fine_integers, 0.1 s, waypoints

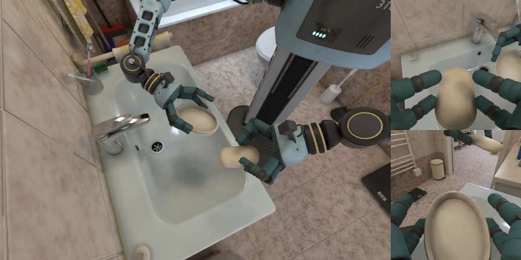R 377 -288 163, 21 93 -30, 98 -22 -1, 94, tips 19 -62 131, 19 48 132, -19 46 132, -19 -46 131. L 475 -150 230, 33 -79 -51, -93 -38 -2, 32, tips 19 26 114, 19 -23 113, -19 -30 116, -19 31 115. Camera 651 -191 651, -42 -15 -89, -35 94 1
37684,-28778,16266,-16155,-12867,-11806,9386,1858,-6182,13130,1857,4825,13168,-1857,4608,13160,-1857,-4646,13143,47492,-14954,23049,19362,-13156,11165,3240,1857,2556,11383,1857,-2304,11285,-1857,-3037,11552,-1857,3084,11510

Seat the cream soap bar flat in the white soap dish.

40206,-25399,17047,-15649,-13333,-11480,9392,1858,-6095,13130,1857,4818,13161,-1857,3489,13165,-1857,-3535,13147,45093,-14665,21866,18082,-14484,10282,3261,1857,2590,11353,1857,-2329,11296,-1857,-2186,11304,-1857,2215,11289
